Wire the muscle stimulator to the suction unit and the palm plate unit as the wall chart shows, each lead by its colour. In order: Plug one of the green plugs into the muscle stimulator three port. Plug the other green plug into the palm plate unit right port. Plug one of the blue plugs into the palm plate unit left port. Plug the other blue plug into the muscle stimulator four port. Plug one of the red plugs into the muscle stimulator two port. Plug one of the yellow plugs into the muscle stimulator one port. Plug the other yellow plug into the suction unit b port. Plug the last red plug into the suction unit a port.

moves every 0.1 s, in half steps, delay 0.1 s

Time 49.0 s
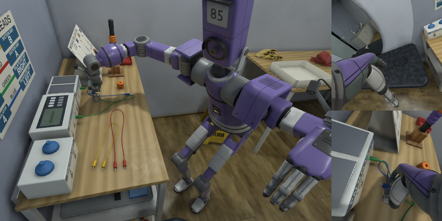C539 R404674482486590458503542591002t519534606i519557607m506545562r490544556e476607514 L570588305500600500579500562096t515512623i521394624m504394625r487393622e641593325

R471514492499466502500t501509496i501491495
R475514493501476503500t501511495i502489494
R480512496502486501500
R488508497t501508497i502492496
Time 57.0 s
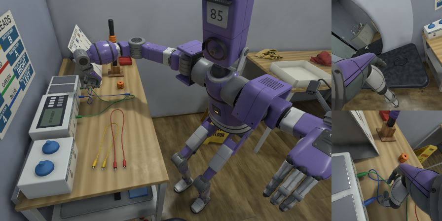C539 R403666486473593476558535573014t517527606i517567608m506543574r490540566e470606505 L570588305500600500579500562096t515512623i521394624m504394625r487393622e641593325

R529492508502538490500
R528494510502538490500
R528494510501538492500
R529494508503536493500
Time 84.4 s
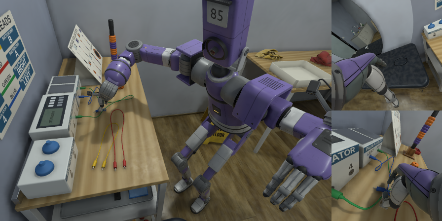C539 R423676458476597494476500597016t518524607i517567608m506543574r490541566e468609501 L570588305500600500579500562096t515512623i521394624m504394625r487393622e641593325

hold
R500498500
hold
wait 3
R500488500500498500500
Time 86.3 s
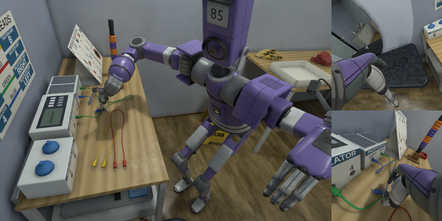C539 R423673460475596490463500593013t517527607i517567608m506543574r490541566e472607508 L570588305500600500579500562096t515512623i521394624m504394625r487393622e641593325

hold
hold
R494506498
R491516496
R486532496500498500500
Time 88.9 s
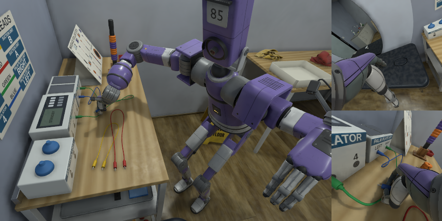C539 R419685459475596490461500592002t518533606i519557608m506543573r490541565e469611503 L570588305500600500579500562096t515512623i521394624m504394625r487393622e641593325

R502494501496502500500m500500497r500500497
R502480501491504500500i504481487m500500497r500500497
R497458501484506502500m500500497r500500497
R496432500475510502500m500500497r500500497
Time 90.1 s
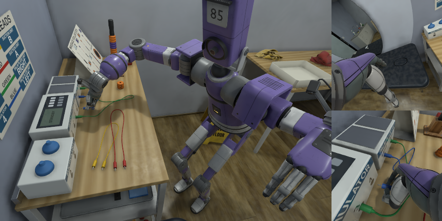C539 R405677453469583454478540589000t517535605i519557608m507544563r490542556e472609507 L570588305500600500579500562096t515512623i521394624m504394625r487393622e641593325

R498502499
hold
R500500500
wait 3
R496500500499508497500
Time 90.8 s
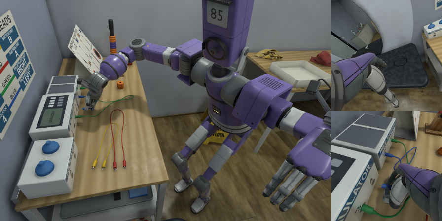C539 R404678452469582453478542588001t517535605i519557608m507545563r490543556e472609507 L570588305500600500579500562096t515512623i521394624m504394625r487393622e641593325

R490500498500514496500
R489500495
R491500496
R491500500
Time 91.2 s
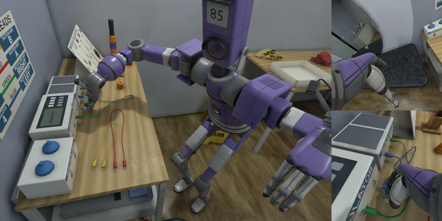C539 R402678452467583455484542589001t517535605i519557608m507545563r490543556e470609505 L570588305500600500579500562096t515512623i521394624m504394625r487393622e641593325

R492500499
R493500497
R493500497
R492500499
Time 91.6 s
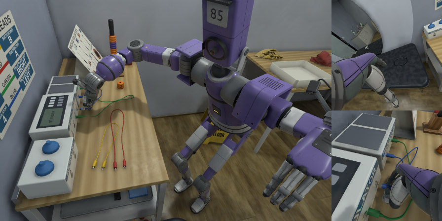C539 R401678452467583455484542589001t517535605i519557608m507545563r490543556e469610504 L570588305500600500579500562096t515512623i521394624m504394625r487393622e641593325

R494500499e494492493
R494500499e496496494
Re497498497
R496500498
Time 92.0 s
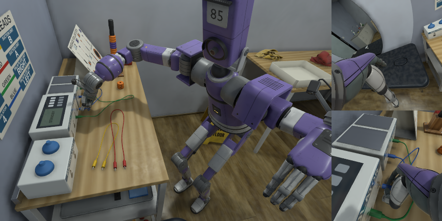C539 R399678451467583455484542589001t517535605i519557608m507545563r490543556e469609503 L570588305500600500579500562096t515512623i521394624m504394625r487393622e641593325

hold
hold
hold
hold
R493500497
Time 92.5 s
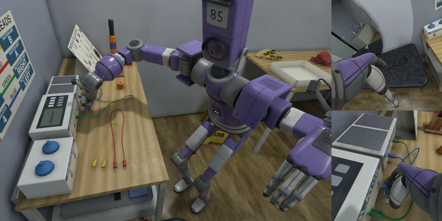C539 R399678451467583455484542589001t517535605i519557608m507545563r490543556e469609503 L570588305500600500579500562096t515512623i521394624m504394625r487393622e641593325

R487498494
R484498491
R484498491
R483498488
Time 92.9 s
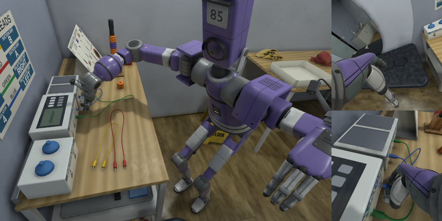C539 R398678451467583455484542589000t516535605i518557608m507545563r490543556e468609501 L570588305500600500579500562096t515512623i521394624m504394625r487393622e641593325

R481498488
R483498488t505518490i505479485
hold
R495498496
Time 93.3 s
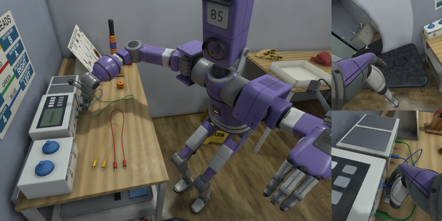C539 R396678450467583455485542589000t516536605i518557608m507545563r490543556e467609500 L570588305500600500579500562096t515512623i521394624m504394625r487393622e641593325

R499500497
R500500500
R504500502
R504500502
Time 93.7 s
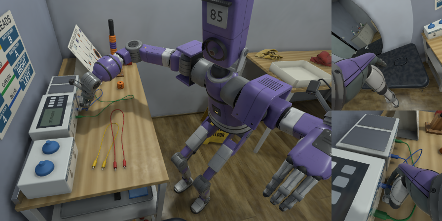C539 R397678450467583455484542589001t517535605i518557608m507545563r490543556e467609501 L570588305500600500579500562096t515512623i521394624m504394625r487393622e641593325

hold
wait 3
Rt501510495i502488493
Rt499500500i500499500
Rt500499500i498500500
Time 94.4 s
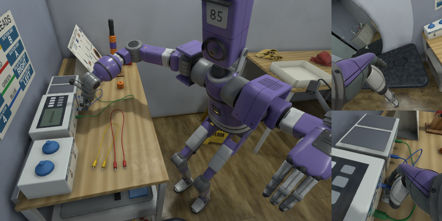C539 R397678451468583455484542589001t518535605i521557608m507545563r490543556e468609501 L570588305500600500579500562096t515512623i521394624m504394625r487393622e641593325

Rt499498499i495501499
R500502500t500498499i499501499
Rt500497500i499502499
Rt499492502i498509499m500499504r500499504
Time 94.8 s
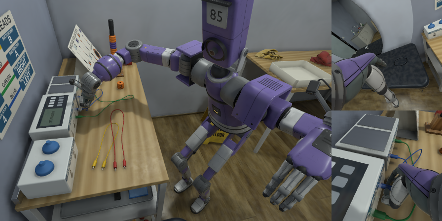C539 R397678451467583455484542589004t518533605i519559609m507545563r490543556e468609501 L570588305500600500579500562096t515512623i521394624m504394625r487393622e641593325

Rm500498507r500499505
Rt500497500i500505499m500499509r500499505
Rt500501499i500501500r500499505
R504494502502498501500m500501504r500499505
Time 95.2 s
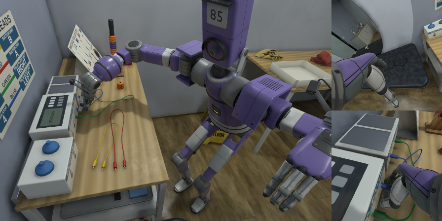C539 R397678451467583455484542589015t517525607i517567608m507543568r490542560e468609501 L570588305500600500579500562096t515512623i521394624m504394625r487393622e641593325

R507484503503492503500t500501500
R521470496502482505500m500500502
R542458483504472506500
R558456466507464509500
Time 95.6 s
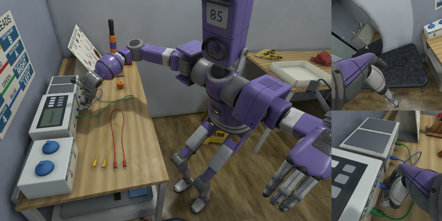C539 R399675451469583454477541589014t517527606i517567608m507544574r490541566e469608504 L570588305500600500579500562096t515512623i521394624m504394625r487393622e641593325

R562466453507462509500
R562476442506462507500
R561482439506464507500
R559488439505464509500
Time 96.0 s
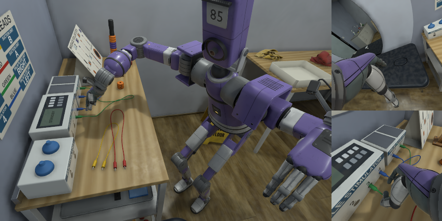C539 R413667441476583450452534581014t517527606i517567608m507543574r490541566e472607509 L570588305500600500579500562096t515512623i521394624m504394625r487393622e641593325

R560490437507462509500
R558492436508464508500e488498482
R557494433506464507500e485496478
R557496433505464509500e483498473
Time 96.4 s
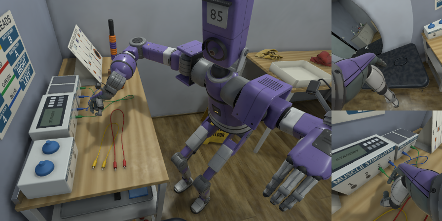C539 R424665430483585449432527568014t517527606i517567608m507543574r490541566e471607507 L570588305500600500579500562096t515512623i521394624m504394625r487393622e641593325

R557498435505464509500
R557498435506464507500
R558500431506462507500
R558500431507462509500
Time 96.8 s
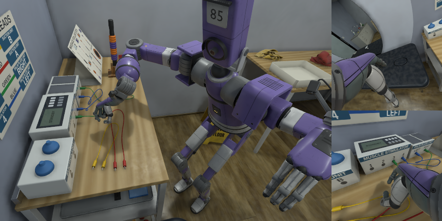C539 R439664414492586450413519546014t517527606i517567608m507543574r490541566e467607500 L570588305500600500579500562096t515512623i521394624m504394625r487393622e641593325

R558502431507464509500
R555506433505464509500e479502447
R555508433505464509500e481502444
R555512434506464507500e483506443
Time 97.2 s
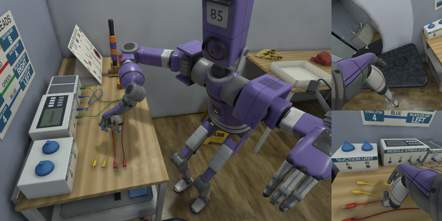C539 R452665399500588453403511520014t517527606i517567608m507543574r490541566e463608489 L570588305500600500579500562096t515512623i521394624m504394625r487393622e641593325

R555518433506462507500e487510435
R549526438505462509500e490512443
R538532449505464509500
R527532464506470507500
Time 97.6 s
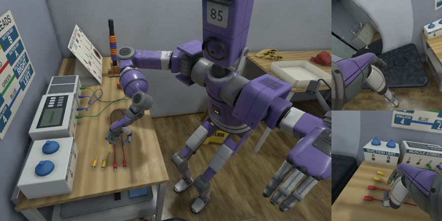C539 R463669385506591458400504493014t517527606i517567608m507543574r490541566e460610476 L570588305500600500579500562096t515512623i521394624m504394625r487393622e641593325

R515526480504480506500
R505516493501488503500
R501508498
R498502499
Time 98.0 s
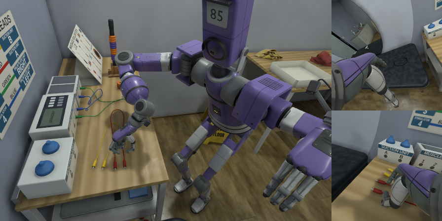C539 R467674380509592462403500477014t517527606i517567608m507543574r490541566e459612472 L570588305500600500579500562096t515512623i521394624m504394625r487393622e641593325

hold
hold
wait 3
R503506493
R508514486
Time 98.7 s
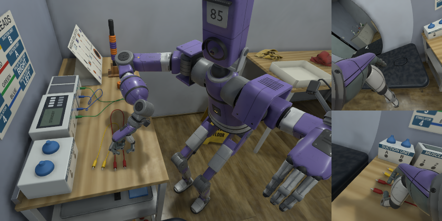C539 R467675380510592462403501476014t517527606i517567608m507543574r490541566e459613472 L570588305500600500579500562096t515512623i521394624m504394625r487393622e641593325

R511526479
R512536477
R511540481
R505536489
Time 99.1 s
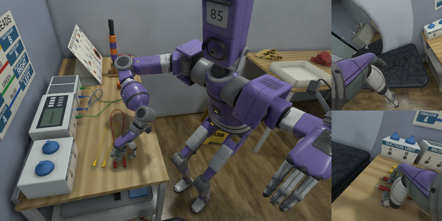C539 R469680376510592462403501476014t517527606i517567608m507543574r490541566e459616467 L570588305500600500579500562096t515512623i521394624m504394625r487393622e641593325

R502526494499500502500
R501516498
hold
R499506502
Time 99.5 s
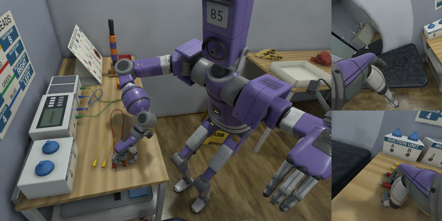C539 R470685374509592462403500476014t517527606i517567608m507543574r490541566e460620464 L570588305500600500579500562096t515512623i521394624m504394625r487393622e641593325

hold
Rt500500501
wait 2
Rt500505500i500495500
hold
Ri501495500
Ri501495501
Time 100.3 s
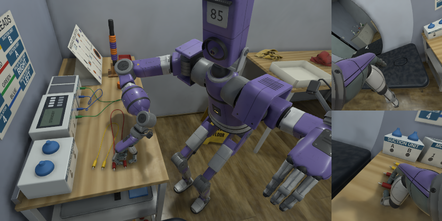C539 R470685374509592462403500476010t518529606i518565608m507543574r490541566e460620464 L570588305500600500579500562096t515512623i521394624m504394625r487393622e641593325

hold
Rt499502501i500495501
Rt500503501i500495500
Rt500501501i500499500
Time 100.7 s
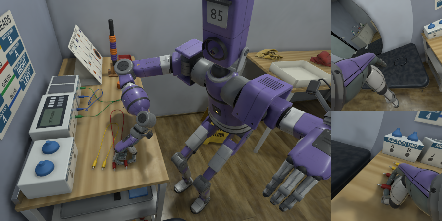C539 R470685374509592462403499476005t518532606i519560608m507543574r490541566e460620464 L570588305500600500579500562096t515512623i521394624m504394625r487393622e641593325

Rt500506497i501493496m500500498r500500499
Rt502514492i503486491m500500497r500500497
Rt502519488i504481487m500500497
Rt502518489i504483488m500500497r500500497
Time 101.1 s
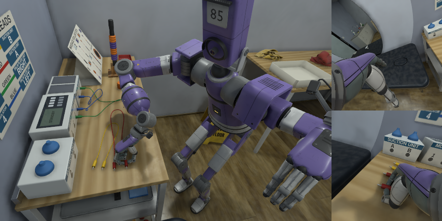C539 R470685374509592462403500476001t518534605i519557607m507543573r490541564e460620464 L570588305500600500579500562096t515512623i521394624m504394625r487393622e641593325

R499498502501502498500t502520489i504481489m500500497r500500497
R499488502501510498500m500500497
R494468508499520497500t502518490i504483489m500500497r500500497
R486448518497530497500t501514492i503486492m500500497e496474500
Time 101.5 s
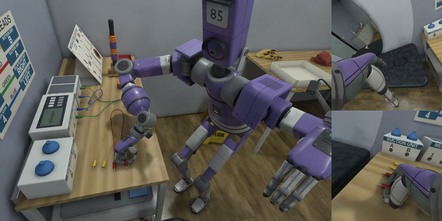C539 R470685375509592462402501479000t518535606i519556608m507543569r490541561e460620464 L570588305500600500579500562096t515512623i521394624m504394625r487393622e641593325

R473444532498536495500t501509495i502490495m500500497r500501497e496474514
R462454542498538495500t501511494i502489494m500500497r500501497e498478525
R455468548498538495500t501513493i503487492m500500497
R452478551498540495500t501515491i503485490m500501498r500501499
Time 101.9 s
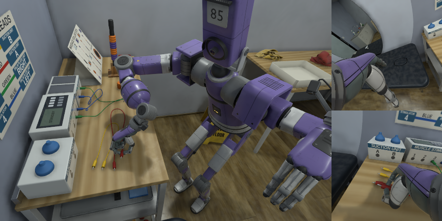C539 R464674381502591459400504504001t518534606i518557608m507543565r490541557e459615467 L570588305500600500579500562096t515512623i521394624m504394625r487393622e641593325

R447486556498540495500t501514492i503486491
R449492556498538495500t501511494i502489493m500501499r500501499
R447498556498538495500t501509495i501491495m500501499
R448502554498538495500
